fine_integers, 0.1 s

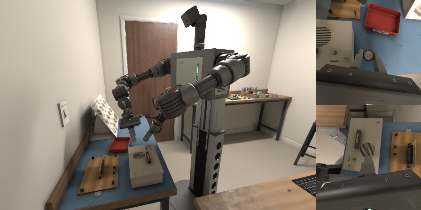R 501 -10 134, 3 58 -81, 100 -3 1, 0. L 396 -68 85, 49 -30 -82, -53 -85 -1, 31. Base. Camera 762 638 518, -52 -81 -27, -84 54 0
50127,-1009,13442,-19017,-18450,-6233,0,39607,-6803,8466,27452,-7862,8659,3054,0,0,0

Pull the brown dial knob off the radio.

50225,-1870,16631,-19076,-18463,-6111,5,38084,-9617,5049,27415,-7858,8663,30,2,0,4
